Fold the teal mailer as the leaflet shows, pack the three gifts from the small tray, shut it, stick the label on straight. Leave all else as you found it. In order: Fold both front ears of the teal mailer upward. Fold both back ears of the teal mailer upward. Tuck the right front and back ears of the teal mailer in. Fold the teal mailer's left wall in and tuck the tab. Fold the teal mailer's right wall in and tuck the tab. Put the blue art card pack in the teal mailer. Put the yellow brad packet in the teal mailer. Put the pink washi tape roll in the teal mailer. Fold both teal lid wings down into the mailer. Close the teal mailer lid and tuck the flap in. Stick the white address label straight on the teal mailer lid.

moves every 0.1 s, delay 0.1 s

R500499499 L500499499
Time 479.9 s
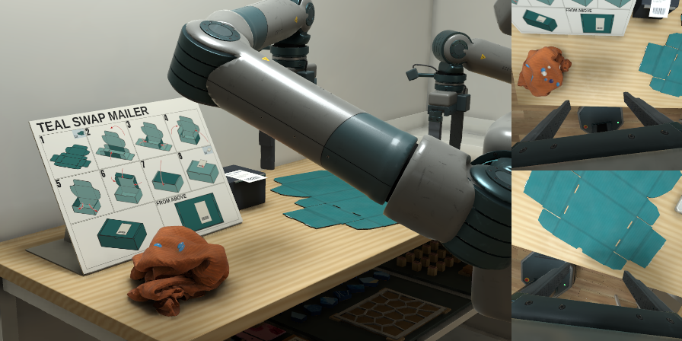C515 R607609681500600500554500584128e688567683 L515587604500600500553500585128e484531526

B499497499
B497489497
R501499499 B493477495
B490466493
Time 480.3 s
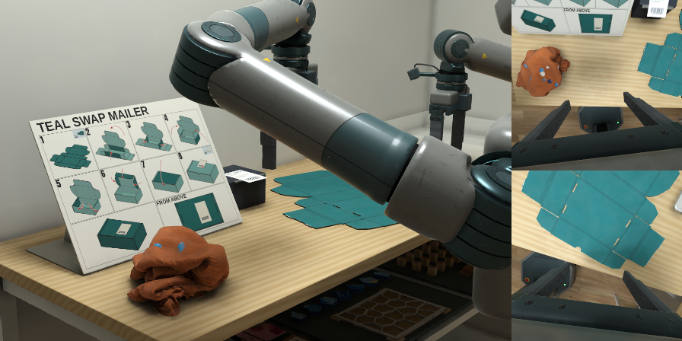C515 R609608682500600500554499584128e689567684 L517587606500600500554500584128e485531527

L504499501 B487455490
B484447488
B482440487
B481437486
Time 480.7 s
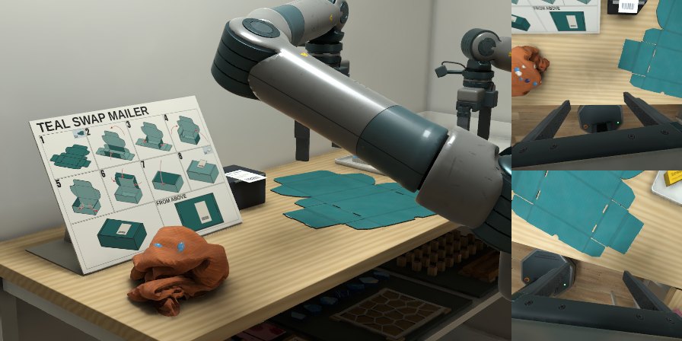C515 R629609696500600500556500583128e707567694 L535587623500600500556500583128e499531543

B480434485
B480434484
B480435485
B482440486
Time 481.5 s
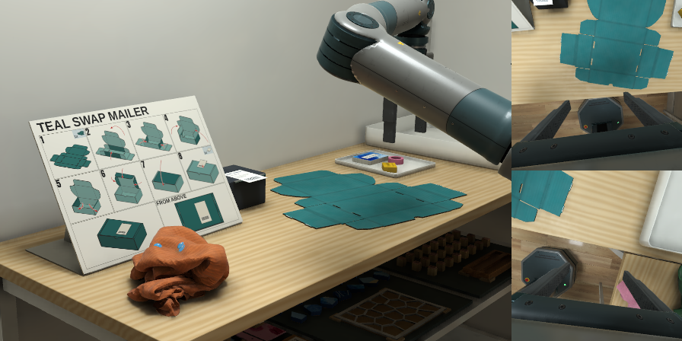C515 R682609727500600500563500578128e760566720 L582587662500600500563500578128e541532585

B496485496
hold
hold
hold
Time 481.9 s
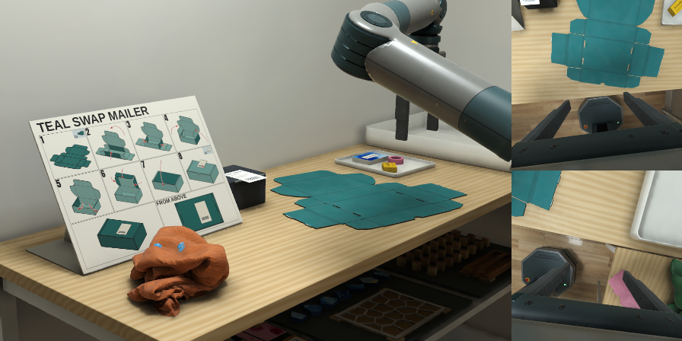C515 R688609730500600500563500577128e768566723 L587587666500600500563500577128e547532591

hold
hold
hold
hold
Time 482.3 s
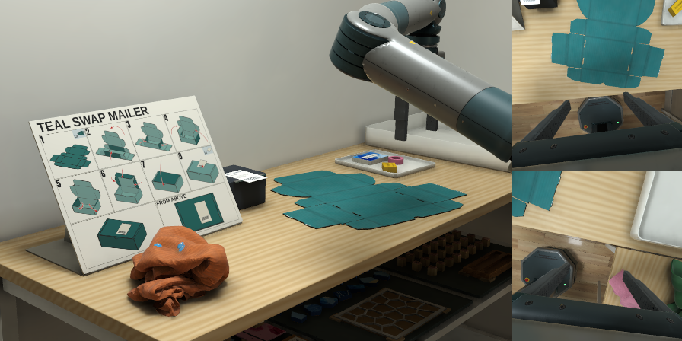C515 R688609730500600500563500577128e768567723 L587587666500600500563500577128e547531591

hold
R477504487500503500466 L480516492501504499460
R455510476499507501460 L460533486501508499460
R434515468499509501460e452437518 L443550482502511498460
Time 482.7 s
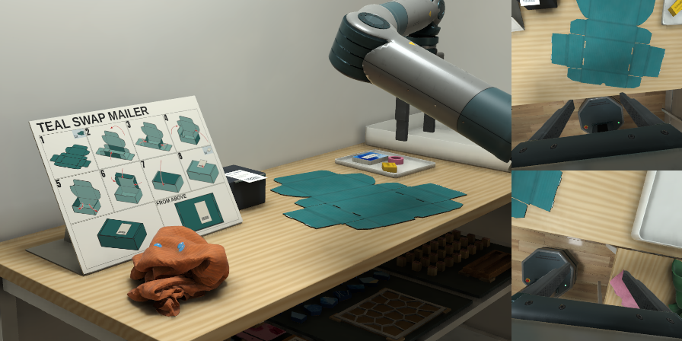C515 R685609729500600500564500576110e768566723 L585588665500600500565500576095e547532591

R424516466499510501460e439432519 L435557480502512498460
R421518467499511502460e427436518 L437561480502513498460
R422520468499511503460e420445516 L441561480502513499460
R423521469498511503460e416464517 L447561481502513499461
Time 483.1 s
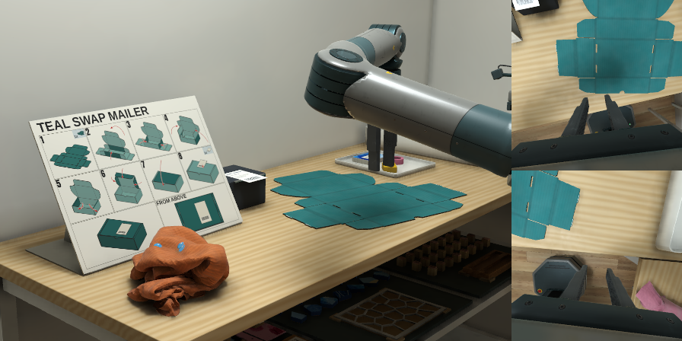C515 R663615719500600499572501569031e750545729 L566606659503600502574497567024e536546580

R423521471498510503483e415486519 L454560482502512499500
R426523472498510503500e417499518 L466557486501509499500
R431526475498509503500 L478552490
R445531480499507503500 L488537494
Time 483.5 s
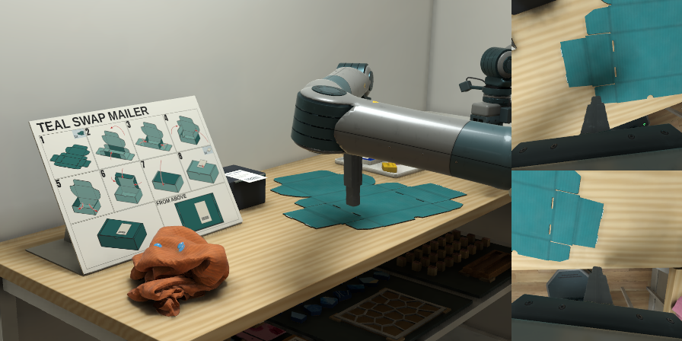C515 R640622710498600498580503560000e724537734 L552625654505600503582494557000e529560570

R461534486
R478528491 L499507498
hold
hold
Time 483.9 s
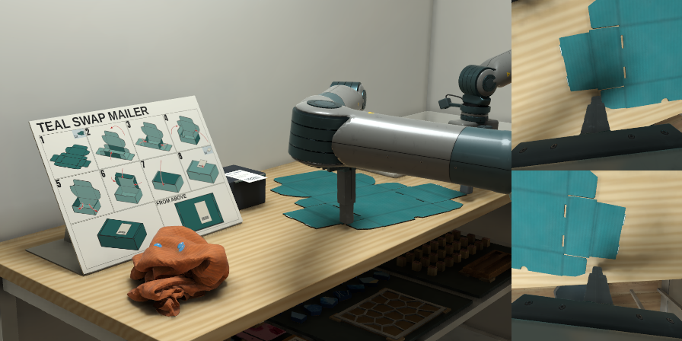C515 R627631705496600497582505557000e707539736 L550633653505600503582494557000e528565568

R499501499
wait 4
R501498499
L501498499
hold
hold
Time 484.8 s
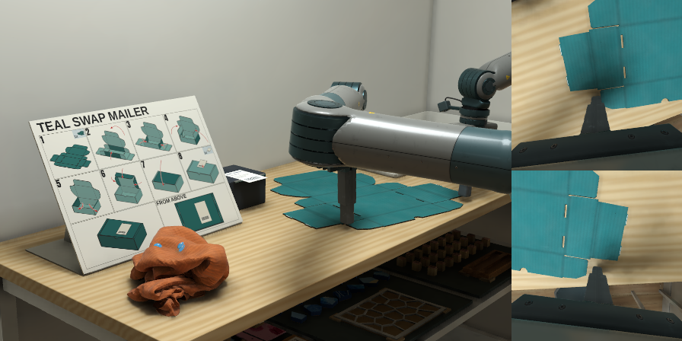C515 R627632705495600497582505557000e706540736 L550633653505600503582495557000e528565568

hold
hold
R497501497 L497501496
R494503496 L495504495
R494508496 L495508494
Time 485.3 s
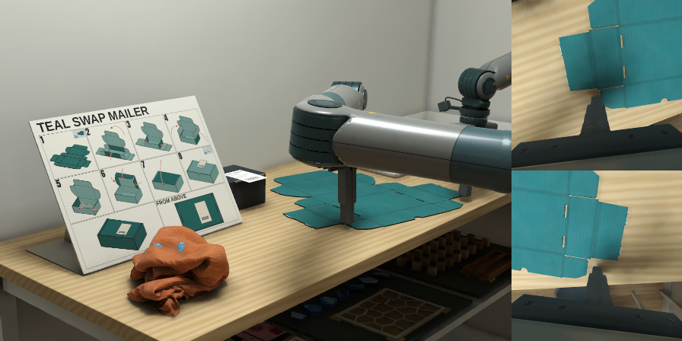C515 R627632705495600497582505557000e706540736 L550632652505600503582495557000e528565568

R496510497e489502500 L497511496
R496509496 L501510500
R495506495 L505506503
R493502494 L508502505
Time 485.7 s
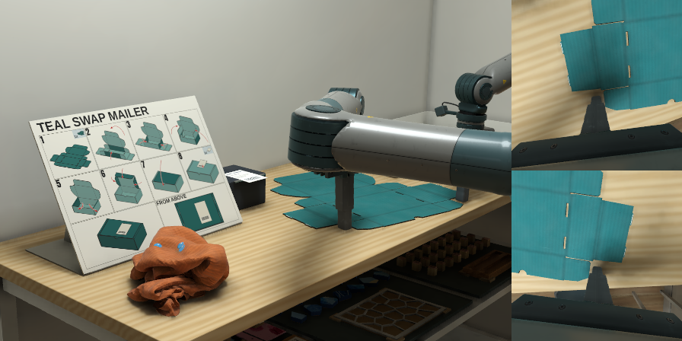C515 R625635704496600497582505557000e703540736 L549636652505600503582495557000e528567566

R492499494 L510499505
R493494494 L509495504
R495488496 L507489503
R494481495 L508482504
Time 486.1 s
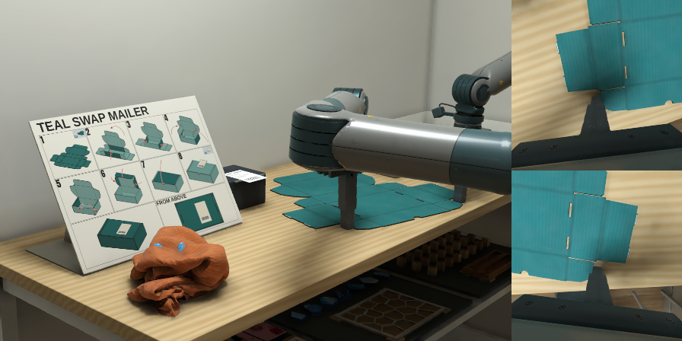C515 R623635703496600498582504557000e700540736 L550636653504600502582496557000e528567568

R492477494 L510476505e503486506
R488474491 L513474507
R484474488 L517475510
R478478484498500503500 L524479514502501497500
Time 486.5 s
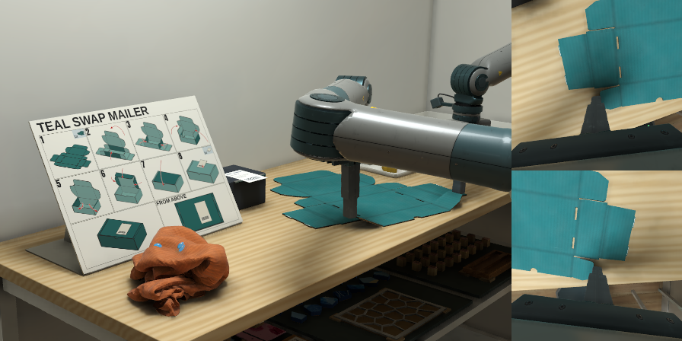C515 R622629702497600498582504557000e699536735 L552628654503600502582496557000e529563570

R472484480497500504500e479492494 L530485518503500496500
R468493478495500508500e484500498 L534493521506500492500
R465502476492499512500e490509502 L537502523508501488500
R464513475489499516500e498522508 L537514523510501483500
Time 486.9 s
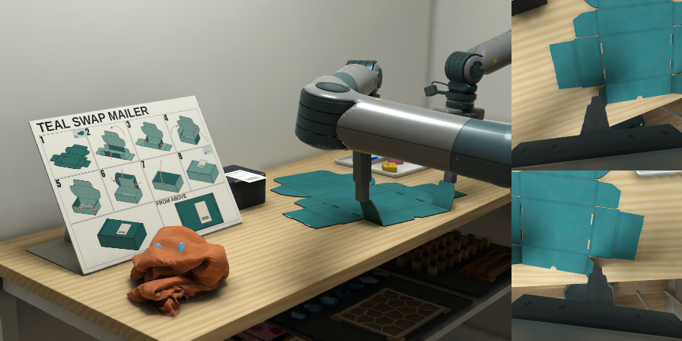C515 R614621696492600496582509556000e695532732 L560621659507600506582491557000e531559574

R464521477488499518500e501529511 L536523523511501482500
R469521479490500516500 L532521520511500484500
R475524481492500512500 L528525515509500489500
R483522486 L520522510505500493500
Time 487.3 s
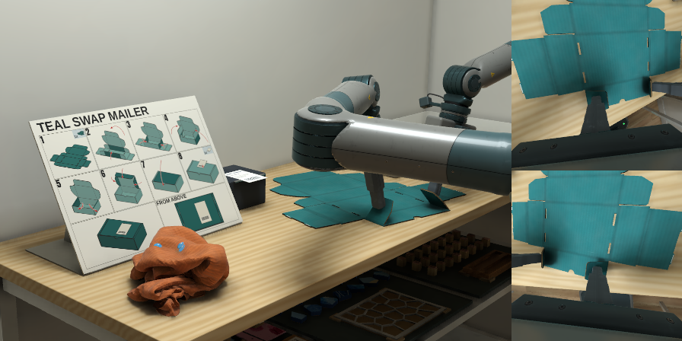C515 R604628689476596484579529554000e694539735 L570628667524596516579471554000e530568574

R491514492498500504500 L510515505
R502496500 L498496498
R514479508 L486479490
R531472520 L469472480
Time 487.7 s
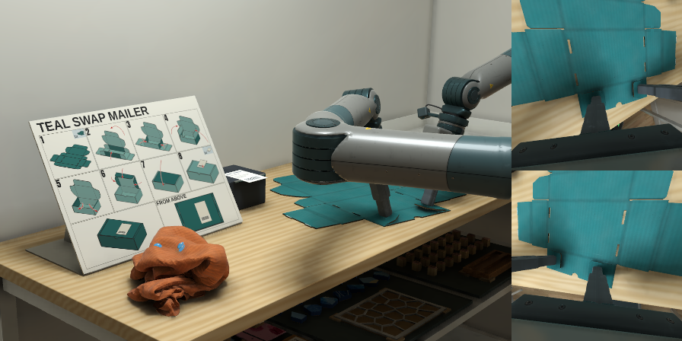C515 R601632687472594481577534553000e692544736 L573632668528594519577466553000e530574574

R543475532e559503503 L454475473
R544484546502500497500e554505502 L441484479498500503500
R534491558504500493500e535502500 L432491492496500506500
R516496566505500490500e508500500 L432496512494500509500
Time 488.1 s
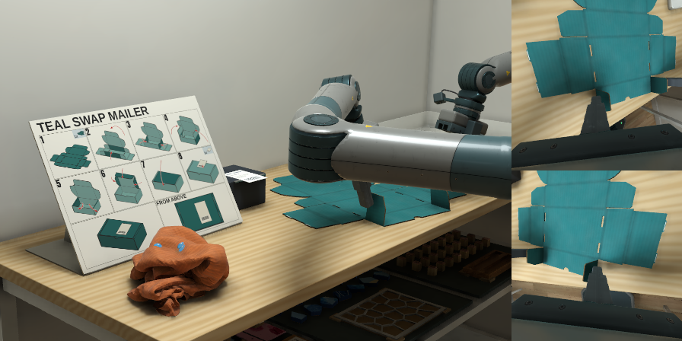C515 R612625698472594482578533554000e708544737 L559625661527594519578467553000e527571566

R499500571506500489500e485498500 L435500529493500510500
R484501571507500489500e464496499 L442501543493500511500
R474503569508500489500e452496498 L447502551493500512500
R470505564508500490500e445498497 L453504553494500512500
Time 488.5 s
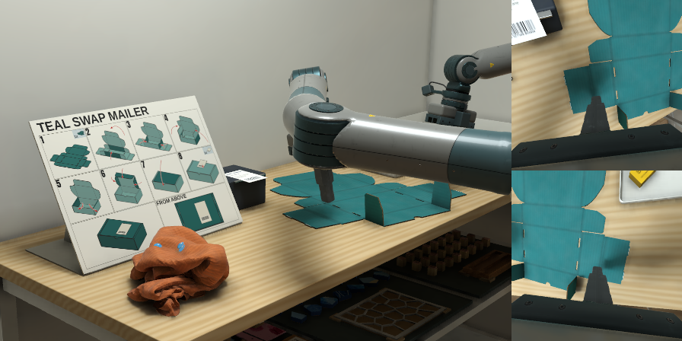C515 R612625720483598487581521555000e708544737 L539625670518598512580478555000e530568574

R470508558507500491500e443501496 L459509550494500511500
R474515547506500492500e448506496 L467516542495500510500
R479521534506500493500e455511497 L477521532496500509500
R486519520e468510498 L487518520
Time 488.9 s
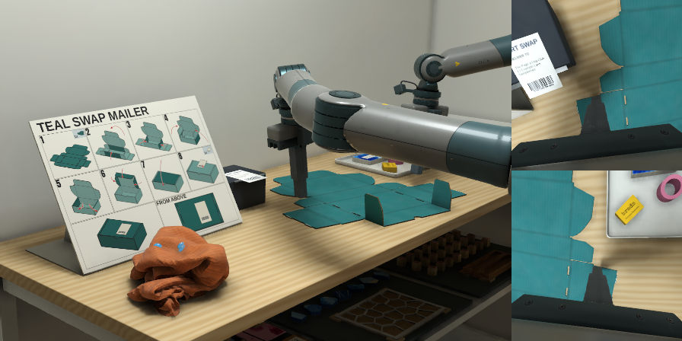C515 R603628738493600494582510556000e693543736 L526628685509599505582490556000e540566596

L493511510
hold
hold
hold
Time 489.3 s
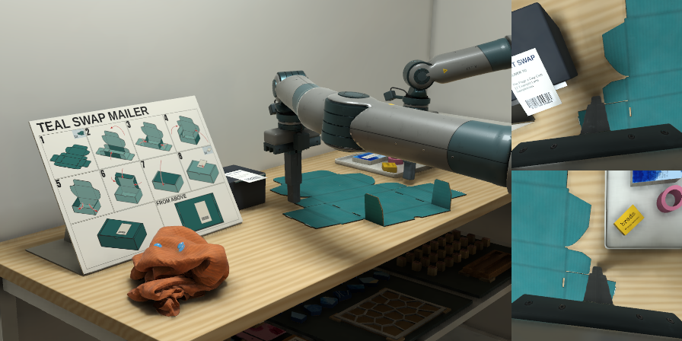C515 R600632741496600497582505557000e686545735 L523632688505600503582494556000e545567604

hold
hold
R499506499 L501506499
R499511499 L501512499
R497512498 L503513500
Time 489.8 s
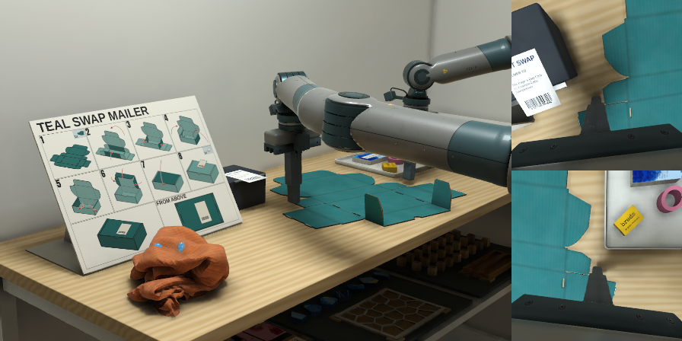C515 R600633741496600497582505557000e686545735 L523633689504600503582495556000e545567604

R495508497 L505509502
R492503494 L508502504
R491499493 L510499505
R492494494 L509494504
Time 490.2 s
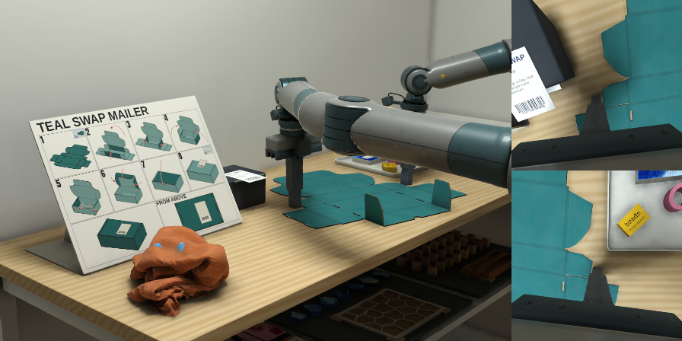C515 R598636741496600497582505557000e684547736 L524636690504600503582495556000e545569605

R495488495 L506488503
R494481494 L508482504
R492476492 L510477505501500499500
R489473490 L514475506
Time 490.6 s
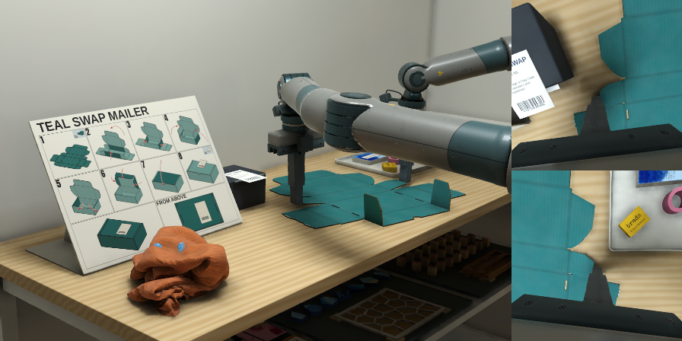C515 R597633740497600498582504557000e683546735 L525633690503600502582496557000e546568606

R484473488 L518474509
R477477483498499503500 L524478514502500497500
R471484480497499504500e480494492 L530484518503500496500
R467493477495500508500e485502496 L535493521505501492500
